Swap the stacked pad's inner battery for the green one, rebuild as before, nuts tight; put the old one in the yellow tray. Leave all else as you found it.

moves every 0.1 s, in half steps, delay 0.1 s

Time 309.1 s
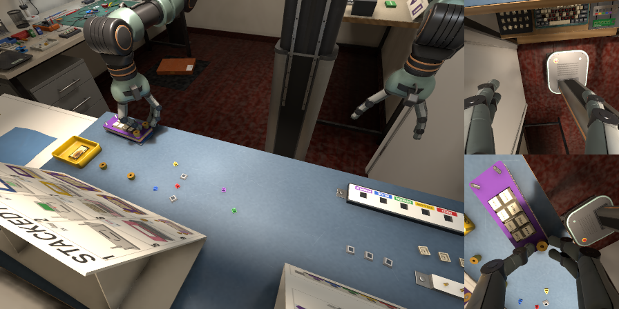C548 R433606377500600500578500562020t500481646i512518647m488518646e459544451 L596602368500600501412499548126t500575645i512426647m488426647e633530436

R500500500
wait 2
Rt500506500i500495500m500495500
hold
Rt500506500i500495500m500495500
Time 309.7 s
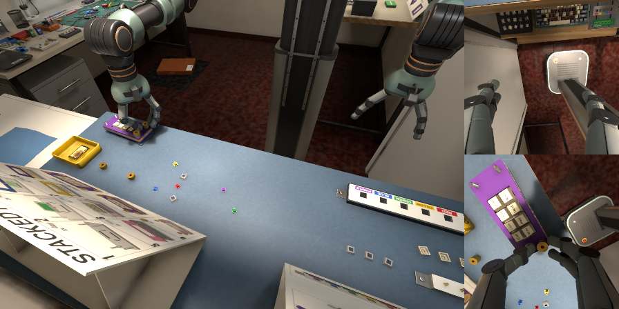C548 R433606376500600500578500562016t500483646i512516647m488516647e460544451 L596602368500600501412499548126t500575645i512426647m488426647e633530436

Ri500495500m500495500
Rt500501499i500499500m500495500
Rm500495500
Ri500500499m500495500
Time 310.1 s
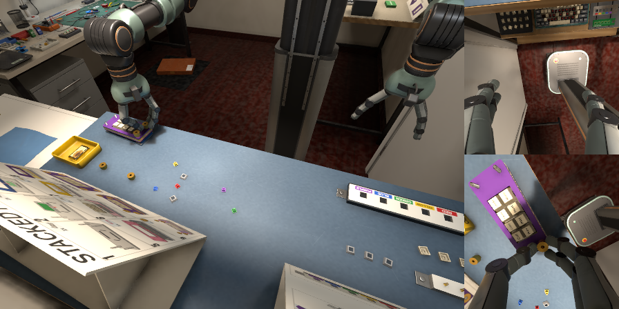C548 R433606376500600500578500562010t500485646i512514647m488511647e459544451 L596602368500600501412499548126t500575645i512426647m488426647e633530436

Rm500495500
Rt500502499i500497499m500499499
Rt500508497i500492498m500496498
Rt500514494i500488496m500492496
Rm500492496
R500498502500520500500t500510496i500491497m500495498
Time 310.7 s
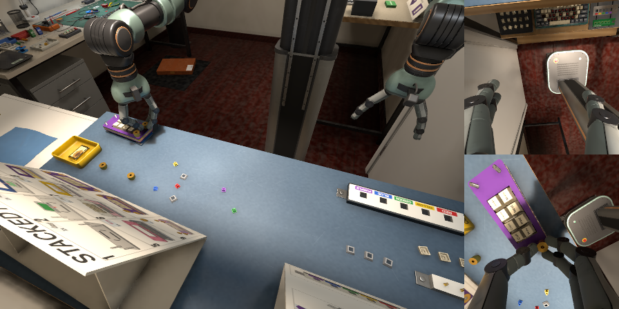C548 R433606376500600500578500562006t500486645i512513647m488506646e460544451 L596602368500600501412499548126t500575645i512426647m488426647e633530436

R501498504500562500500m500497499
R501498506500594500500m500499500
R501498506500608500500t500511495i500490496m500499499
R503498506500610500500t500512495i500489496m500498499
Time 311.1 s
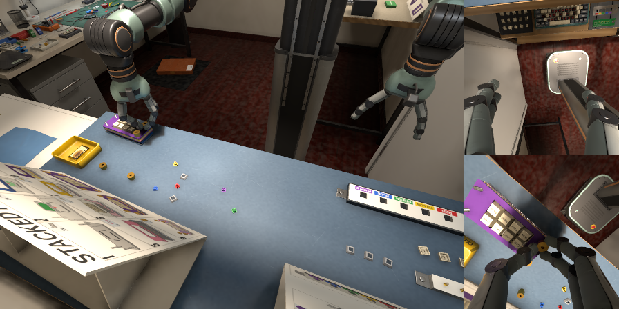C548 R433606377500600500596500527004t500487645i512513647m488504645e459544451 L596602368500600501412499548126t500575645i512426647m488426647e633530436

R503498506500606500500t500513494i500488495m500496498
R505498503498608500500t500514493
R505498503498608500500t500514494i500488495
R507496503500610500500
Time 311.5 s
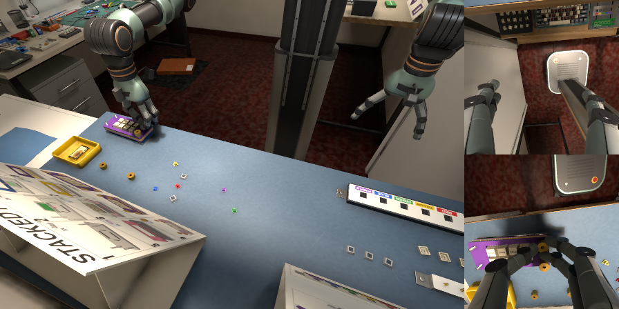C548 R433606377500600500586500448003t500487645i512512646m488503644e459543452 L596602368500600501412499548126t500575645i512426647m488426647e633530436

R507498503500608498500
R506498501500610500500
R506496501500608500500
R508498499500610500500
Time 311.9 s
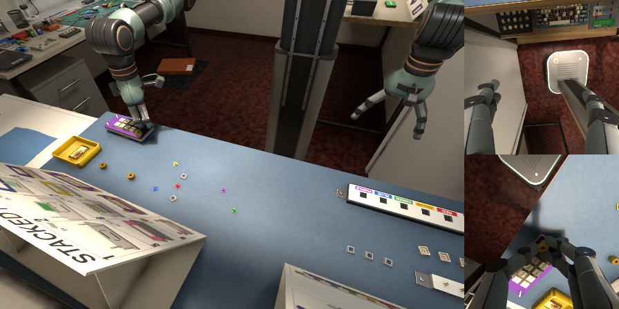C548 R433606378500600500521500402003t500488645i512512646m488503644e459543453 L596602368500600501412499548126t500575645i512426647m488426647e633530436

R506498499500608500500
R506496497498608500500t500512494m500498499
R504498497498608500500t500514494i500487495m500497499
R504498497500606500500
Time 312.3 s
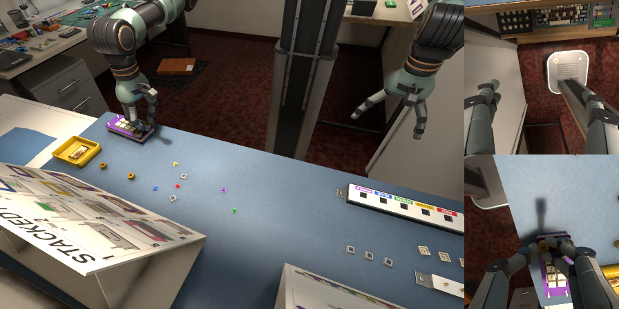C548 R434606378500600500442500419003t500488645i512513646m488504645e460544453 L596602368500600501412499548126t500575645i512426647m488426647e633530436

R504498497500606500500t500512495i500488495m500498499
R502498498500608500500t500509496i500490496m500499500
R500498498500608500500
R499498496500610500500m500499500
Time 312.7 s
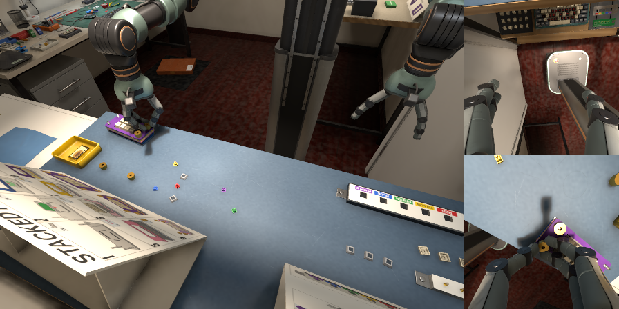C548 R435606377500600500401500485004t500488645i512513647m488504645e461544452 L596602368500600501412499548126t500575645i512426647m488426647e633530436

R497498496500608500500t500511495i500489495m500498499
R496498499500608500500t500512494i500487495m500497499
R496498499500606500500t500514493i500487494m500496498
R496498499500606500500
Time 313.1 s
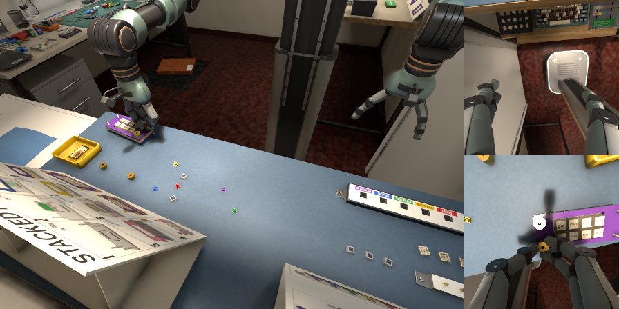C548 R435606376500600500422500563004t500488645i512513646m488504645e461544451 L596603368500600501412499548126t500575645i512426647m488426647e633530436

R496498501500608500500
R496498501500588500500m500497499
R496498501500544500500
hold
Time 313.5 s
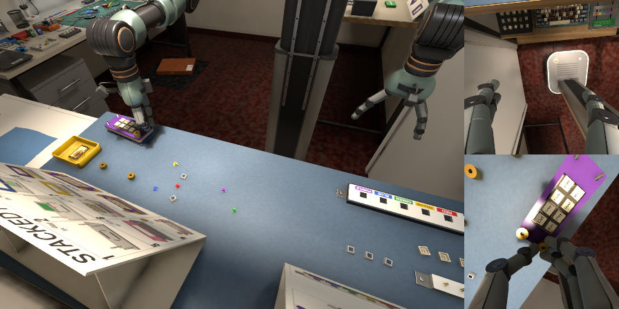C548 R434607376500600500486500599003t500488645i512513646m488504645e460544451 L596603368500600501412499548126t500575645i512426647m488426647e633530436

hold
Rt500511495i500489496m500497499
Rt500504499i500496499m500499500
R498496502t500499500i500501500m500501500
Rt500498500i500502500m500502500
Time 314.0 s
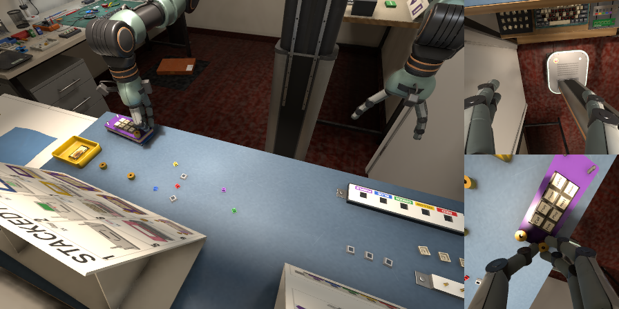C548 R434606376500600500492500600004t500487645i512513647m488504645e460544451 L596603368500600501412499548126t500575645i512426647m488426647e633530436

Rt500497500i500503500m500504500
Rt500497500i500504500m500505500
Rt500495500i500505500m500513501
Rt500497500m500515501
Ri500501500m500515502
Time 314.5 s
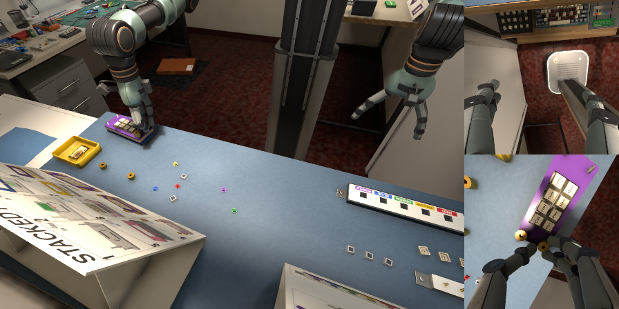C548 R434606376500600500492500600013t500483645i512518647m488508645e460544451 L596603368500600501412499548126t500575645i512426647m488426647e633530436

Ri500499500m500506501
Rm500500501
R500494502500490500500t500499500m500497500
R500490502500476500500
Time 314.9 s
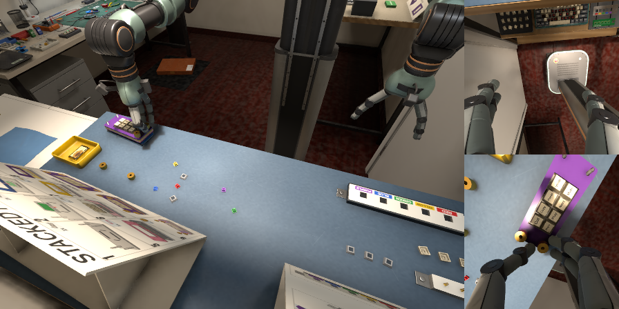C548 R434606376500600500491500600021t500482645i512519647m488521647e460544451 L596602368500600501412499548126t500575645i512426647m488426647e633530436

R502492502500442500500
R504494501500406500500
R505496503500390500500
R505498503500386500500
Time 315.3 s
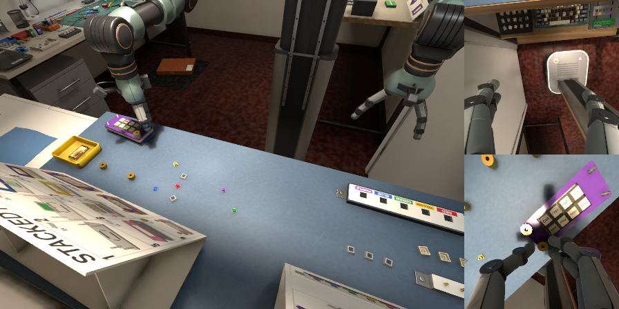C548 R434605376500600500451500587021t500481645i512518647m488518647e460544451 L596602368500600501412499548126t500575645i512426647m488426647e633530436

R503498504500384500500
R503498504500386500500
R501498504500386500500
R501498504500386500500
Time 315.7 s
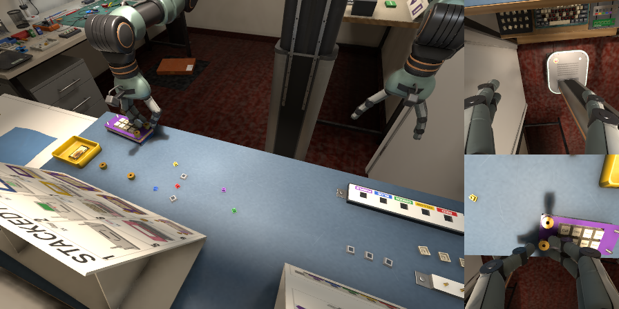C548 R435605377500600500402500518021t500481645i512518647m488518647e460544452 L596603368500600501412499548126t500575645i512426647m488426647e633530436

R501498504498388500500
R499498504498384500500
R497500505500386502500
R498500502500386502500
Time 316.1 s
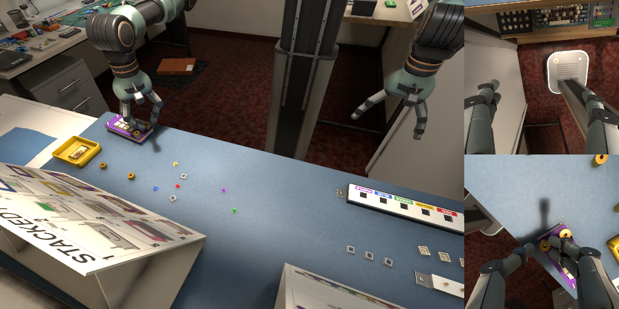C548 R435605377500600500422500437021t500481645i512518647m488518647e459543453 L596603368500600501412499548126t500575645i512426647m488426647e633530436

R498498502500384500500
R498498502500386500500
R498500500500388500500
R498500498500384500500
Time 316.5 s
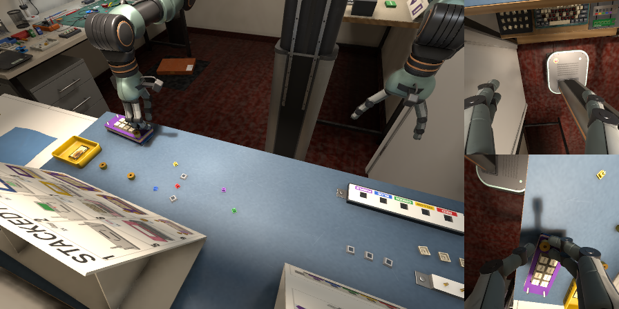C548 R434605378500600500497500400021t500481645i512518647m488518647e459543453 L596602368500600501412499548126t500575645i512426647m488426647e633530436

R498498498500386500500
R498498498500386502500
R498498498500386502500
R500498498500386500500
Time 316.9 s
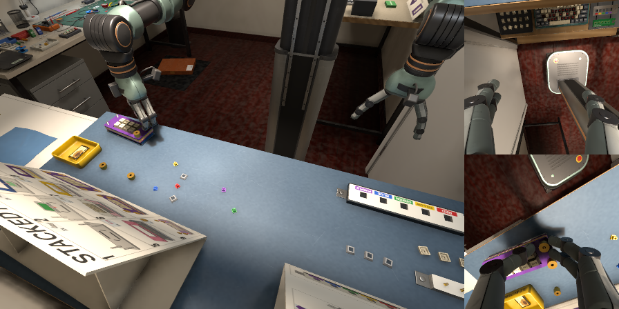C548 R433605378500600500575500434021t500481645i512518647m488518647e458543453 L596602368500600501412499548126t500575645i512426647m488426647e633530436

R502498498500384500500
R502498498500384500500
R502500498500388500500
R502502498500394500500
